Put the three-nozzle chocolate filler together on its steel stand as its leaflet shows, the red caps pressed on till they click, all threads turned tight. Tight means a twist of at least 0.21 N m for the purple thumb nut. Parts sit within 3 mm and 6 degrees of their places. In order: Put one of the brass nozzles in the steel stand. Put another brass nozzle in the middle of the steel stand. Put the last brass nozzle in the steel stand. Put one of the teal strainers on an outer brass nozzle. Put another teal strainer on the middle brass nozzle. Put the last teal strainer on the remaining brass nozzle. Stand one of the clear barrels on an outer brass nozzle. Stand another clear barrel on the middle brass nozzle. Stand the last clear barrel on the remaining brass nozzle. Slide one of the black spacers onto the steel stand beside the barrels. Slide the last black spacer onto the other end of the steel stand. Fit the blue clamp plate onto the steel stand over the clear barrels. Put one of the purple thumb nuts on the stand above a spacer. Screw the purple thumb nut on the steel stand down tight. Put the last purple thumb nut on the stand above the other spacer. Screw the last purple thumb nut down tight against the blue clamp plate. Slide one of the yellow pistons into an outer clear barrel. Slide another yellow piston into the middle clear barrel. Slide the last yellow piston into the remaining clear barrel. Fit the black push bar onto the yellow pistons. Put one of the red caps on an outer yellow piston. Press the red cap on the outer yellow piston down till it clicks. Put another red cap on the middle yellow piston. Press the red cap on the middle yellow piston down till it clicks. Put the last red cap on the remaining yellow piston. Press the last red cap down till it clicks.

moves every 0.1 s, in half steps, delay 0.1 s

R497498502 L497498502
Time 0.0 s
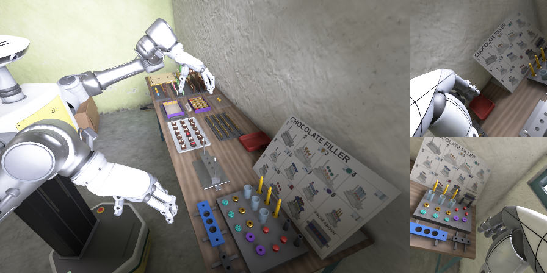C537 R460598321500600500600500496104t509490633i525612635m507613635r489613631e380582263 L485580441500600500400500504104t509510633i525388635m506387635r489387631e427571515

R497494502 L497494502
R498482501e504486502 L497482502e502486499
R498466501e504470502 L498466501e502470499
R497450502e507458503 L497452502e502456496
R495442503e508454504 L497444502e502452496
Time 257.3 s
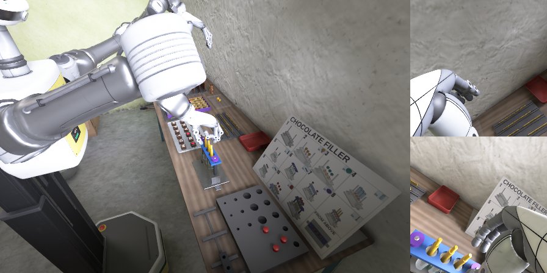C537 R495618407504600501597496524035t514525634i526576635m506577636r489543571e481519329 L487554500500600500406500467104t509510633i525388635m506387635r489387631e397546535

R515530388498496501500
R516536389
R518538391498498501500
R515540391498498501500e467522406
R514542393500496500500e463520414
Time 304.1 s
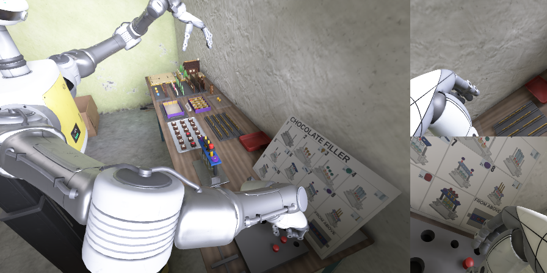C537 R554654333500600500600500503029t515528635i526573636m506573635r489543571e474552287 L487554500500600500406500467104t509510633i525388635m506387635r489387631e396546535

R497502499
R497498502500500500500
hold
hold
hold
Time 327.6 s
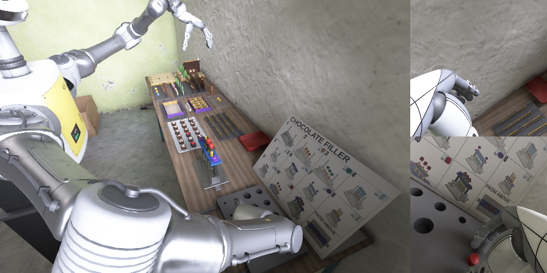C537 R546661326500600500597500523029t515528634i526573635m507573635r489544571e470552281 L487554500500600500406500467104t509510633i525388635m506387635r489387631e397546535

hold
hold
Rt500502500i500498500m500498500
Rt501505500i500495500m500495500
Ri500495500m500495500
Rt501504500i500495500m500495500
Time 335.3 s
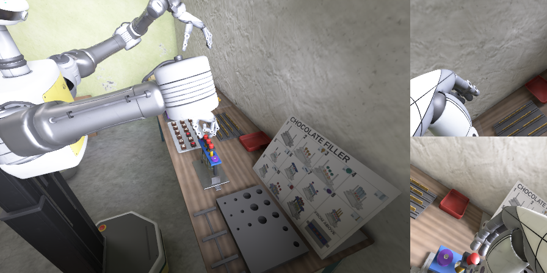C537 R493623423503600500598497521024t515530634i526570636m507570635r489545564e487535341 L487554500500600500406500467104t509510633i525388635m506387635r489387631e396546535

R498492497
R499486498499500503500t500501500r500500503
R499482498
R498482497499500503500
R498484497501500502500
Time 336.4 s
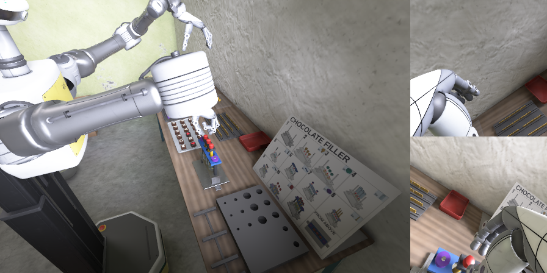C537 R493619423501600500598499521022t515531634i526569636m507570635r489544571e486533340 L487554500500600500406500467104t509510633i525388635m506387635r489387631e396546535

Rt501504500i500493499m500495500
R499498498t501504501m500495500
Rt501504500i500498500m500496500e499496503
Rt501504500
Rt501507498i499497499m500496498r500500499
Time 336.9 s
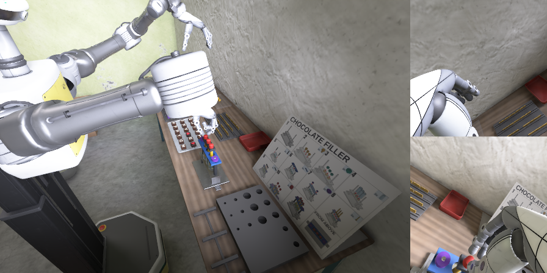C537 R493619423501600500598499521008t516537635i526561635m507562636r489544571e486533340 L487554500500600500406500467104t509510633i525388635m506387635r489387631e396546535

Rt500502500i499500500m500499500r500500501
Ri500501500
Rr500500501
Rm500501500
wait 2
R498504497
R498510497
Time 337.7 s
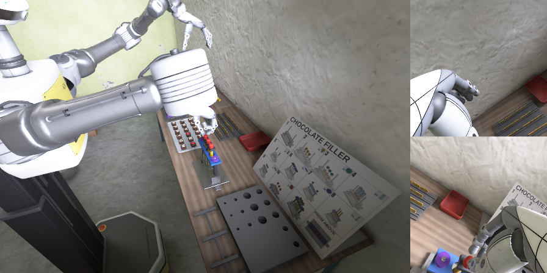C537 R493619423501600500598499521004t517541634i526561635m507561635r489544572e486532340 L487554500500600500406500467104t509510633i525388635m506387635r489387631e396546535

R498512497
R499510496
R499510496
R499510496
R498508497
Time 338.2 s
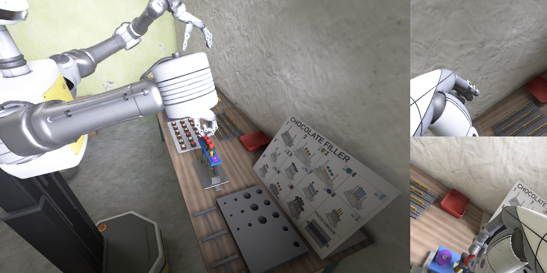C537 R493621423501600500598499521004t517541634i526561635m507561635r489544572e487534340 L487554500500600500406500467104t509510633i525388635m506387635r489387631e396546535

Rt500499500
Ri500499500
Rm499499500
hold
R499510496499500503500m500499500
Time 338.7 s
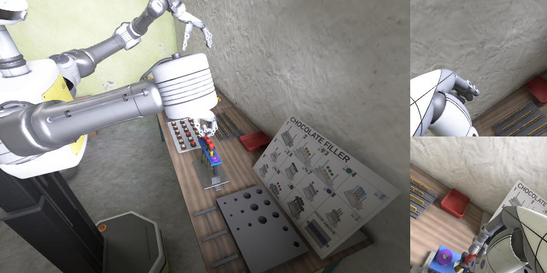C537 R493621423501600500598499521004t517541634i526561636m507561635r489544572e487534341 L486554500500600500406500467104t509510633i525388635m506387635r489387631e396546535

R499514496t500498501
R501516494498500504500
R501520494i499499500
R501524494
R500528493
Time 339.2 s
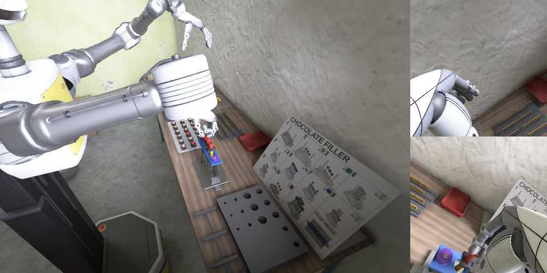C537 R493622423499600500598501521004t517540634i526561636m507560635r489544572e487535340 L486554500500600500406500467104t509510633i525388635m506387635r489387631e397546535

R502530492
R502532492
R502534492i500499499
Rm500501500
hold
hold
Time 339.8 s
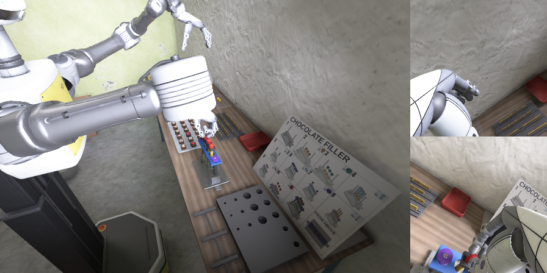C537 R493622423499600500598501522005t517540634i526562635m507561635r489544572e487535340 L486554500500600500406500467104t509510633i525388635m506387635r489387631e397546535

Rt500506498i499496499m500497499r500500498
R500528493t500506498r500500497
R500522493t500505498r500500497
R499512496t500505499r500500497
R498504497t500505499
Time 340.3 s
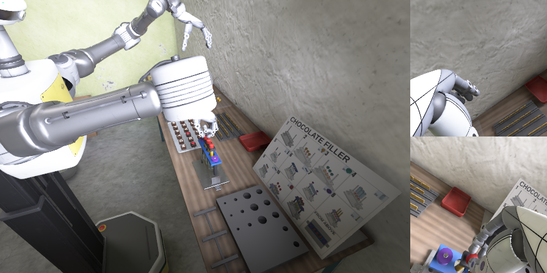C537 R493622423499600500598501522004t517541633i526562635m507561635r489544569e487535340 L486554500500600500406500467104t509510633i525388635m506387635r489387631e397546535

R496498498t500503500i499498500m500498500
R494496499501500497500t500501500i500501500m500500499r500500501
R494496499t500499500m500501500
R496496498
R498500497t500498500i500501500m500501500r500500501
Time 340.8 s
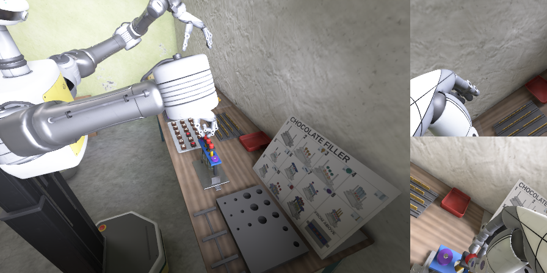C537 R493622423500600500598500521006t517540634i526562635m507562635r489544568e487534340 L487554500500600500406500467104t509510633i525388635m506387635r489387631e397546535

R499506498t500498500i500502500
R499512498t499495500i500505500m500505500
R499512498i500506500
R498512497t499495500i500506500m500505500
R499506498502500499500i500503500
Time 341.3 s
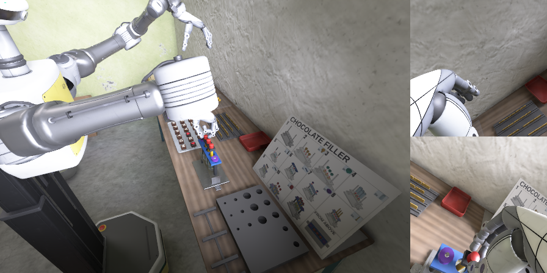C537 R493623423500600500598501521015t516535634i526568635m507566635r489544569e487535341 L486554500500600500406500467104t509510633i525388635m506387635r489387631e396546535

Rt500499500i500501500r500500501
Ri500499500m500501500r500500502
Rt500499501i499500500m500500501
Rt500502501i500497500m500496500
Rt500503500i500496500
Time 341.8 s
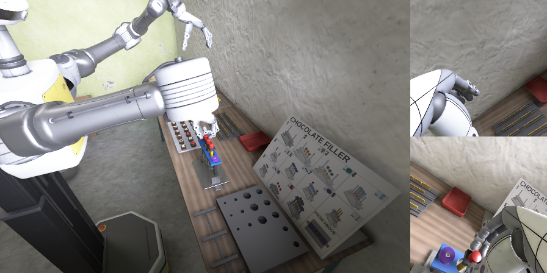C537 R493624423500600500598500521019t516533634i525569635m507568635r489544571e487536341 L486554500500600500406500467104t509510633i525388635m506387635r489387631e396546535

Rt501504500m500495500
Rt501505500i500496500m500495500
Rt500499500i500496500m500499500
Ri500495500m500501500
Rt501506498i499499499m500497498
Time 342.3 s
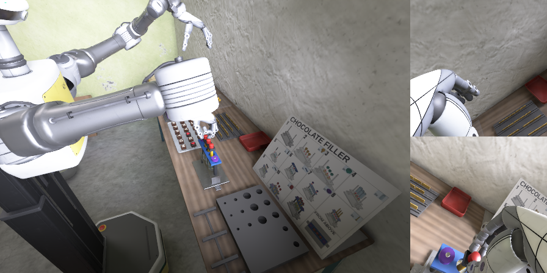C537 R493624423500600500598500521013t516535635i526564636m507563636r489544571e487536341 L487554500500600500406500467104t509510633i525388635m506387635r489387631e396546535

Rt501513497i499498499m500494498r500500497
Rt501512497i499500499m500495498
Rt501510497i499497499r500500497
Rt501509497i499495498m499494497r500500497
Rt501509497r500500497
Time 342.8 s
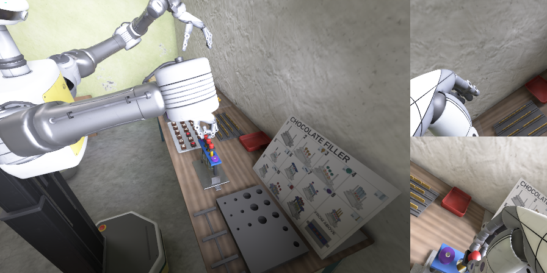C537 R493624423500600500598500521010t516538634i525565635m507563635r489544568e487536341 L487554500500600500406500467104t509510633i525388635m506387635r489387631e396546535

Rt501509498r500500497
Rt501509498i499496499r500501497
Rt500509497m500495498r500501497
R498496497t500510497r500501497
R498492497t500509497
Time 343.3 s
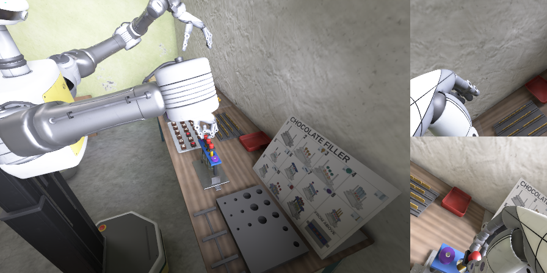C537 R493624423500600500598500521010t516537634i525564635m506563635r489545563e487536341 L487554500500600500406500467104t509510633i525388635m506387635r489387631e396546535

R499490498t500509497r500501498
R499490498t500509497
R499492498t500509497r500502499
Rt500509497
Rt500509497
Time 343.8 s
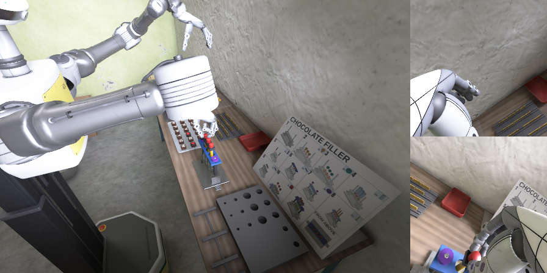C537 R493623423500600500598500521010t516537634i525564635m507563635r489546560e487535341 L487554500500600500406500467104t509510633i525388635m506387635r489387631e396546535

Rt500509498
Rt500509498
R498500497t500509498
R498504497t500509497
R498506497t499509497
R499506498t499508498i500496499m500496499
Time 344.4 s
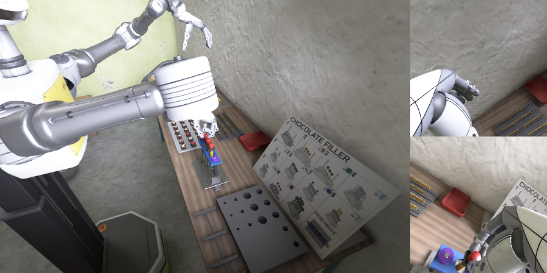C537 R493623423500600500598500521010t516537634i525564635m507563635r489547560e487535341 L487554500500600500406500467104t509510633i525388635m506387635r489387631e396546535

Rt500503499i500498499m500498499
Rt500499500i500501500m500501500
hold
Rm500501500
Rt500499500i500501500m500501500
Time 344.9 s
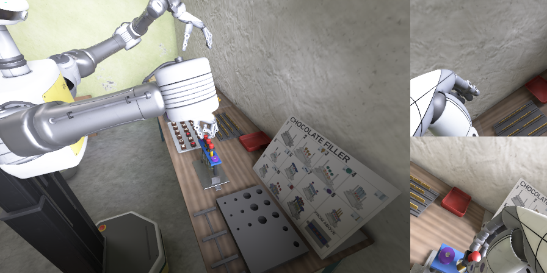C537 R493624423500600500598500521013t516536634i526566635m507564635r489547560e487536341 L487554500500600500406500467104t509510633i525388635m506387635r489387631e396546535

Rt500498500i500503500m500502500
Rt499496500i500505500m500505500
Ri500504500r500499501
Ri500501500r500498505
Rr500497507
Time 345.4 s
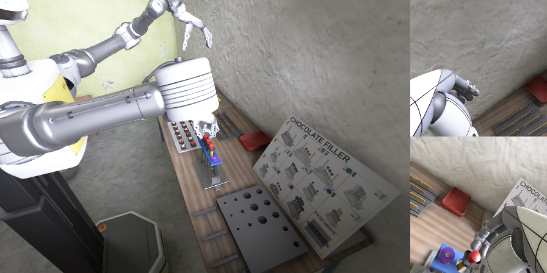C537 R493624423500600500598500521022t515532634i526570635m507569635r489546561e487536341 L487554500500600500406500467104t509510633i525388635m506387635r489387631e396546535

R498482497r500497507
R498460497t500499500i500501500m500501500r500499506
R499440481t499496500i500504500m500504500
R500432461m500504500
R501436438r500500501
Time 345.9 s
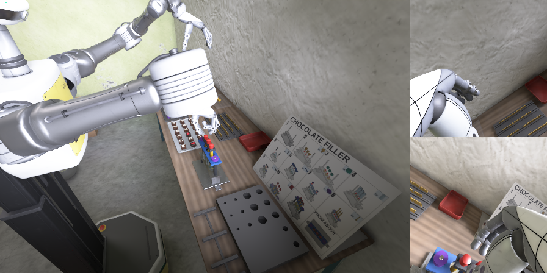C537 R493616421500600500598500522026t515529634i526572635m507572635r489544570e486532338 L487554501500600500406500467104t509510633i525388635m506387635r489387631e396546535

R501450420
R502458411
R502462414
R502468428e472480424
R500476447
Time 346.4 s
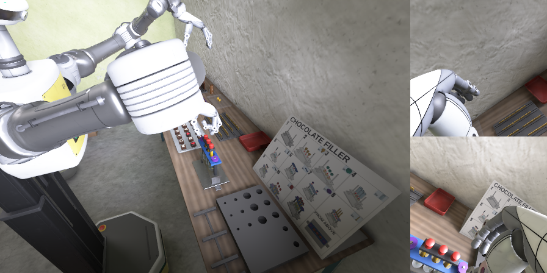C537 R494604402500600501598499522029t515528634i526573635m507573635r489544571e480524316 L487554500500600500406500467104t509510633i525388635m506387635r489387631e396546535

R499486470
R498494487
hold
hold
hold
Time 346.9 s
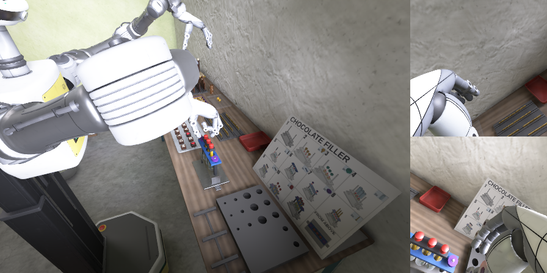C537 R494601396500600500598500522029t515528634i526573635m507573635r489544571e477522308 L487554500500600500406500467104t509510633i525388635m506387635r489387631e397546535

hold
hold
hold
hold
hold
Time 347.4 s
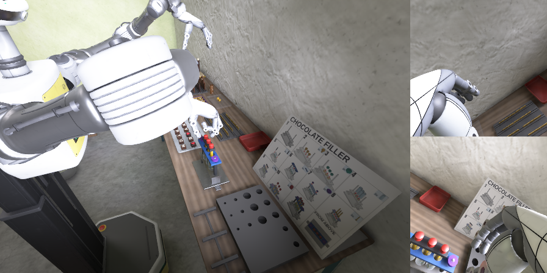C537 R494601396500600500598500521029t515528634i526573635m507573635r489544571e477522308 L487554500500600500406500467104t509510633i525388635m506387635r489387631e397546535

hold
hold
hold
hold
hold
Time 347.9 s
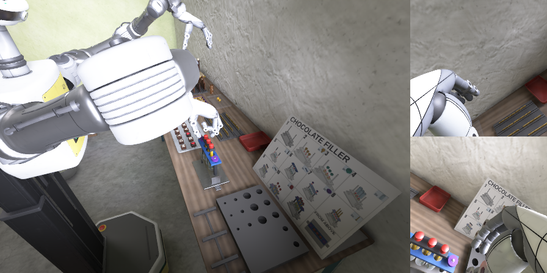C537 R494601396500600500598500521029t515528634i526573635m507573635r489544571e477522308 L487554500500600500406500467104t509510633i525388635m506387635r489387631e397546535

done
